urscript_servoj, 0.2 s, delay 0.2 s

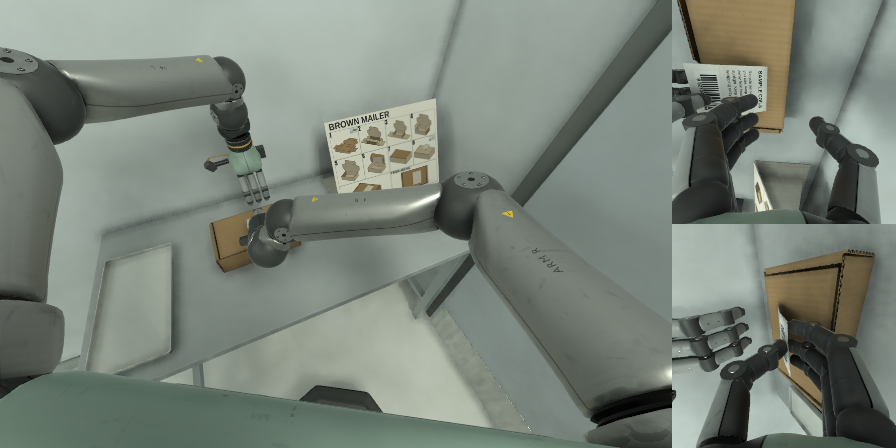R joints 79 -9 -103 87 -44 -55 -45, 541 259 118, 69 39 -61, -52 -32 -79, 0, tips 0 -4 143, 23 14 147, 0 8 146, -23 13 147. L joints 105 31 -123 69 -72 21 -22, 643 308 145, 0 1 -100, 85 52 0, 59, tips 0 39 145, 23 -38 147, 0 -38 146, -23 -37 146. Torso joints 744. Base. Camera 131 12 665, 62 7 -78, 12 -99 0
servoj([1.3836, -0.1574, -1.7996, 1.5163, -0.7756, -0.9621, -0.7794]) # right
rq_move(255) # right
set_thumb([0.000, -0.004, 0.143]) # right
set_index([0.023, 0.014, 0.147]) # right
set_middle([0.000, 0.008, 0.146]) # right
set_ring([-0.023, 0.013, 0.147]) # right
servoj([1.8408, 0.5460, -2.1425, 1.2004, -1.2544, 0.3611, -0.3774]) # left
rq_move(135) # left
set_thumb([0.000, 0.039, 0.145]) # left
set_index([0.023, -0.038, 0.147]) # left
set_middle([0.000, -0.038, 0.146]) # left
set_ring([-0.023, -0.037, 0.146]) # left
set_torso([0.744])
set_base([0.000, 0.000, 0.0000])

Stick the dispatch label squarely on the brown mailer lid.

servoj([1.3762, -0.1886, -1.8326, 1.4619, -0.7204, -0.9437, -0.8066]) # right
set_thumb([0.000, 0.010, 0.135]) # right
set_middle([0.000, -0.008, 0.137]) # right
servoj([1.8352, 0.5330, -2.1423, 1.1840, -1.2527, 0.3647, -0.3785]) # left
rq_move(133) # left
set_thumb([0.000, 0.040, 0.145]) # left
set_ring([-0.023, -0.038, 0.146]) # left
set_base([0.000, 0.000, -0.0001])
